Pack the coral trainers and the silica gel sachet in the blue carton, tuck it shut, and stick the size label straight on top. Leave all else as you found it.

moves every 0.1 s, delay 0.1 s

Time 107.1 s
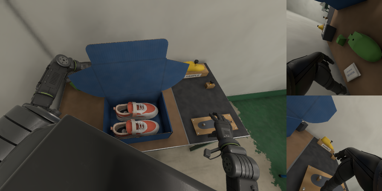C558 R577634294508589545515454588080t513490603i518589604m503590605r489590602l476588586e560618181 L417645383491588546402500481048t513502605i513419605m505463562r492466556l482467550e404600288 E525557

L500528503
L500525502
L500520501
L500515500
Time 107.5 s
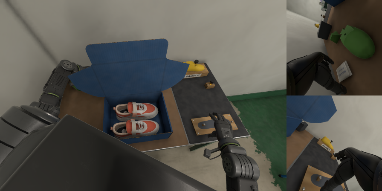C558 R577634293508589545515454588080t513490603i518589604m503590605r489590602l476588586e560618180 L417654384491588546402500481048t513502605i513419605m505463562r492466556l482467550e407602289 E525557

L500511499
L500507499
hold
hold
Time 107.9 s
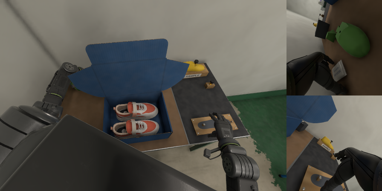C558 R576634294508589545515454588080t513490603i518589604m503590605r489590602l476588586e560618181 L416657384491588546402500481048t512502605i513419605m505463562r492466556l482467550e409603291 E525557

Lt501501499
hold
L501498499
L501486498
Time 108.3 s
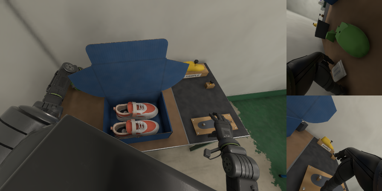C558 R576634294508589545515454588080t513490603i518589604m503590605r489590602l476588586e560618181 L417657384491588546402500481049t512503604i512419605m505463562r492466556l482467550e409603291 E525557

L501471496
L501459494
L501457493
L501469495
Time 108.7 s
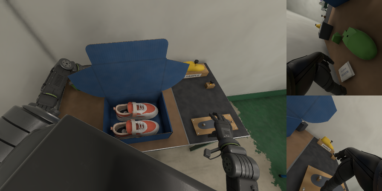C558 R577634293508589545515454588080t513490603i518589604m503590605r489590602l476588586e560618181 L417646382491588546402500481049t513503604i513419605m505463562r492466556l482467550e404600287 E525557

hold
L501495499
hold
hold
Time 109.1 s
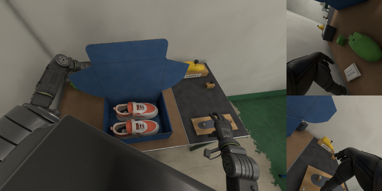C558 R577634293508589545515454588080t513490603i518589604m503590605r489590602l476588586e560618181 L417642382491588546402500481049t513503604i513419605m505463562r492466556l482467550e403599287 E525557

L500509500
L500519502
L500527503
L500528503
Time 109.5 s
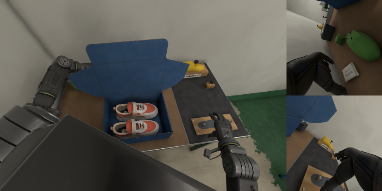C558 R577634294508589545515454588080t513490603i518589604m503590605r489590602l476588586e560618181 L417646383491588546402500481049t513503604i513419605m505463562r492466556l482467550e404600288 E525557

L500525502
L500519501
L500515500
L500511499
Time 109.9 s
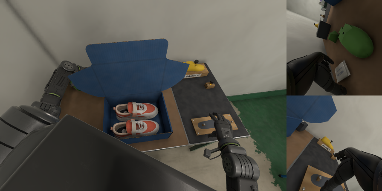C558 R576634293508589545515454588080t513490603i518589604m503590605r489590602l476588586e560618181 L417656384491588546402500481049t513503604i513419605m505463562r492466556l482467550e408602290 E525557

L500507499
hold
L501501499t500499501
hold
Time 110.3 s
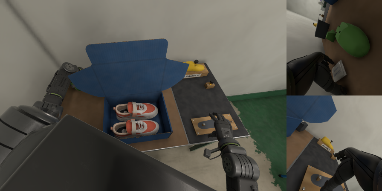C558 R576634294508589545515454588080t513490603i518589604m503590605r489590602l476588586e560618181 L416657384491588546402500481049t512503604i512419605m505463562r492466556l482467550e409603291 E525557

hold
L501486497
L501471496
L501458494
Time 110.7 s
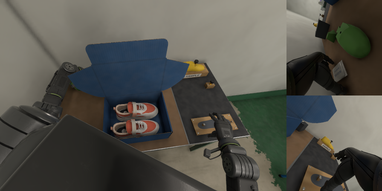C558 R576634293508589545515455588080t513490603i518589604m503590605r489590602l476588586e560618180 L417654383491588546402500481048t512502605i513419605m505463562r492466556l482467550e407602289 E525557

L501457494
L501469495
hold
hold
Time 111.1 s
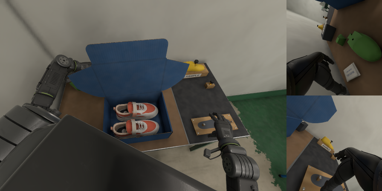C558 R577634294508589545515454588080t513490603i518589604m503590605r489590602l476588586e560618181 L417642382491588546402500481048t513502605i513419605m505463562r492466556l482467550e403599287 E525557

hold
hold
L500508500
L500519502
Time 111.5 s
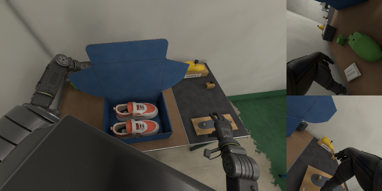C558 R577634293508589545515454588080t513490603i518589604m503590605r489590602l476588586e560618181 L417642382491588546402500481048t512502605i513419605m505463562r492466556l482467550e403599287 E525557

L500527503
L500528503
L500524502
L501519501
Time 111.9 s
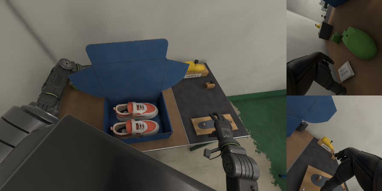C558 R577634293508589545515454588080t513490603i518589604m503590605r489590602l476588586e560618181 L417651383491588546402500481048t513502605i513419605m505463562r492466556l482467550e406601289 E525557

L501515500
L500512499
L500507499
hold
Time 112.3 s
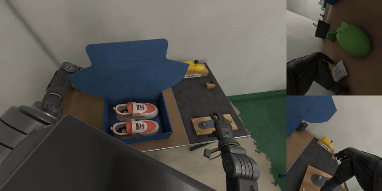C558 R576634293508589545515454588080t513490603i518589604m503590605r489590602l476588586e560618181 L417657384491588546402500481048t512502605i513419605m505463562r492466556l482467550e409603291 E525557

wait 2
Lt501499500i500502500
Lt501493500i500508500
Lt501490500i500512500
Lt501489500i500512500
Lt502490500i501512500
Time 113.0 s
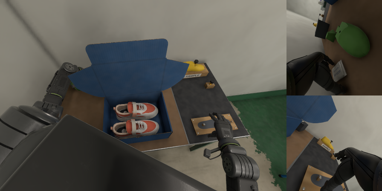C558 R576634294508589545515454588080t513490603i518589604m503590605r489590602l476588586e560618181 L417657384491588546402500481042t511499605i512424605m505463562r492466556l482467550e409603291 E525557

Lt502490500i501512500
Lt502490500i501512500
Lt502491500i501512500
Lt502491500i501506500
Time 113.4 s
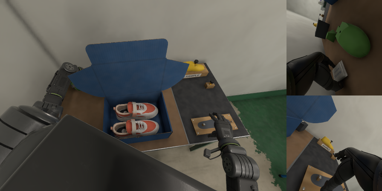C558 R576634294508589545515454588080t513490603i518589604m503590605r489590602l476588586e560618181 L417657384491588546402500481027t511489605i512436605m505464562r492466556l482467550e409603291 E525557

Lt501499499i501504499r500500499
Lt502495499i502509498m500500498r500500498l500500498
Lt502491498i502513497m500500497r500500497
hold
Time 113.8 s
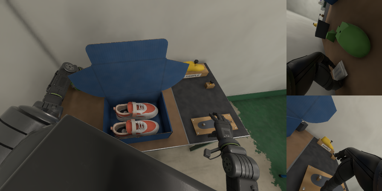C558 R576634294508589545515454588080t513490603i518589604m503590605r489590602l476588586e560618181 L417657384491588546402500481024t511487604i512437605m505464561r492466555l482467549e409603291 E525557

Lt502488499i502513498m500500497r500500498l501500498
Lm500500497r500500498
Lt502488499r500500498l501500498
Lt502488498i502513497m500500497r500500498l500500498
hold
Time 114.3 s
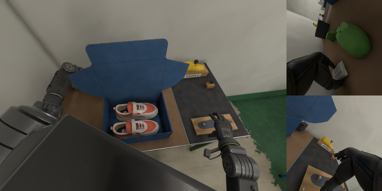C558 R576634294508589545515454588080t513490603i518589604m503590605r489590602l476588586e560618181 L417657384491588546402500481022t511486604i512440605m505463555r492467551l482467545e409603291 E525557

L500501499t501488498i502514497m500500498r500500498l500500498
L500496499m500500498r500500498
L500489499
L500475498t502489499i502511498m500499498r500499498l500499499
L501464495t501493499i501507499
L502455493t501494499i501506499m500499501r500498500
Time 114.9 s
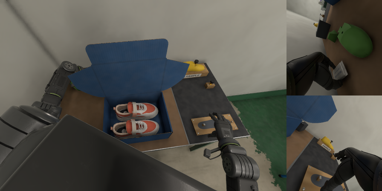C558 R577634293508589545515455588080t513490603i518589604m503590605r489590602l476588586e560618180 L417652384491588546402500481022t512486604i513440605m505463553r492466548l482466544e406601289 E525557

L504452494500500499500t500493499i501507499l500499501
L508449498500498495500t500491499i501509498e484486496
L514448502499495490500t500490499i501510498r499499499l500499500
L519448506499493485500t500489499i501511498m500500499
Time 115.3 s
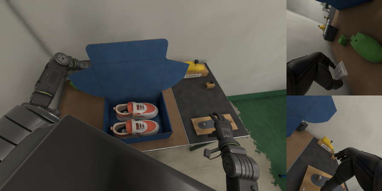C558 R577634293508589545515454588080t513490603i518589604m503590605r489590602l476588586e560618181 L418636383493588546402503479023t512486604i513440605m505462554r492465549l482465544e400597287 E525557

L522449508498491482500t500487498i501512497l500500499
L523449508498490480500i502513497l500500499
L522450506498490480500m500500499
L520450503499490480500t501487498
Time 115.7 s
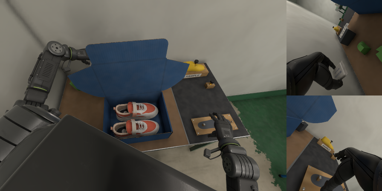C558 R577634293508589545515454588080t513490603i518589604m503590605r489590602l476588586e560618181 L426618385507590544408522468022t512486604i512440605m505462553r491464548l482465543e401596289 E525557

L519451500499490480500
L517451498499490479500
L516452496498490479500
L514453494498490480500
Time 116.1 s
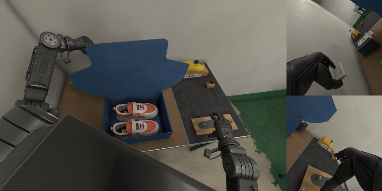C558 R577634293508589545515454588080t513490603i518589604m503590605r489590602l476588586e560618181 L432603386521587544419540458022t512486604i513440605m505462553r491464548l481465543e401596289 E525557

L513453492498490480500
L511453489499490480500
L510453486499490480500
L508454484499490480500
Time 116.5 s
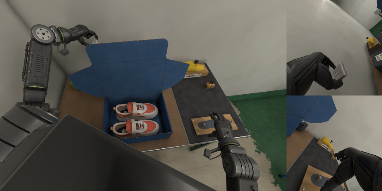C558 R577634293508589545515454588080t513490603i518589604m503590605r489590602l476588586e560618181 L438584384537581546439558447022t512486604i513440605m505462553r491464548l481465543e402598288 E525557

L506455482499490480500
L505456480498490480500
L504458479498490481500
L503470484499493486500
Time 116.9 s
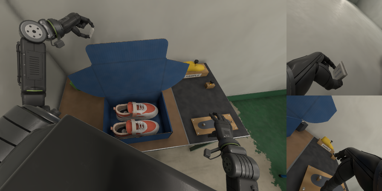C558 R577634293508589545515454588080t513490603i518589604m503590605r489590602l476588586e560618181 L440570379548572549458568440022t512486604i513440605m505462553r491464548l481465543e403600286 E525557

hold
hold
Lt501491499i500509498
L500499499t501495499i500506499m500500501
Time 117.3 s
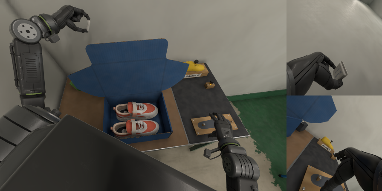C558 R576634294508589545515454588080t513490603i518589604m503590605r489590602l476588586e560618181 L441563375554567552471572437022t512486604i513440605m505462553r491464548l481465543e404601285 E525557

Lm500500502r500500501l501501501
R500496499e501496500 L500495498e499495500
R500490499e501490500 L501489499i501506499m500501502r500501502l501501502e499489500
R500482499e500482500 L501482499e499482499
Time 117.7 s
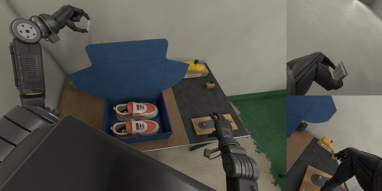C558 R576634293508589545515454588080t513490603i518589604m503590605r489590602l476588586e560618181 L440563375554567552471572437023t512487604i512440605m505462555r491464548l482466544e404600285 E525557

R501475498e500477500 L501475499e499476500
R501469498e501475501 L500468498e498471502
R501468499e501475501 L500467498e498471503
R500470499e501475501 L501470498e499473502
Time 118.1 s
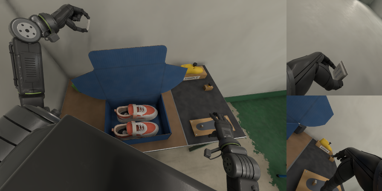C558 R577633293508589545515454588080t513490603i518589604m503590605r489590602l476588586e561617181 L441561375554567552471572437023t512487604i512440605m505463556r491465550l482466545e403599286 E525557

R500475499e500475500 L501474499e500475500
R500476499e500475499 L501475499e501476499
R501476499e500474500 L500475498e501475499
R501474499e500474500 L500473498e500474500
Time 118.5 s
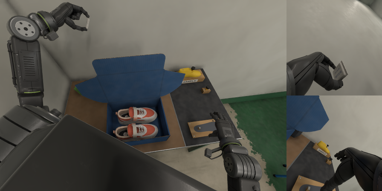C558 R576633293508589545515454588080t513490603i518589604m503590605r489590602l476588586e561617181 L441561375554567552471572437023t512487604i512440605m505463556r491465550l482466545e403599286 E525557

R501474498e500474500 L501474498e500474500
R500475498e500475500 L501474498e500475500
R500475499e500475500 L501474498e500475500
R500474499e500475500 L500474499t499493500m500500501e500475500
